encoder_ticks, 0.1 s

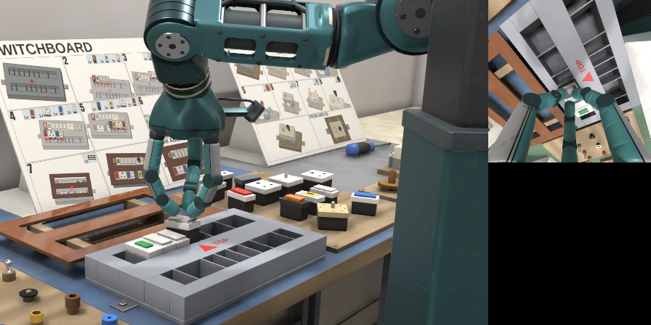R joints -85 5 87 -40 -99 -83, 174 309 77, 0 0 -100, -96 27 0, 12, tips 0 -13 153, 11 6 153, -14 8 153. Torso joints 843. Base. Camera -674 336 340, 97 -11 -23, -11 -99 4
1075,2107,3038,1595,924,1103,12,0,-13,153,11,6,153,-14,8,153,843,0,0,2048

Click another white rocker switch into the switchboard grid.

1077,2112,3027,1596,931,1106,2,0,-8,153,6,3,153,-9,5,153,843,0,0,2048
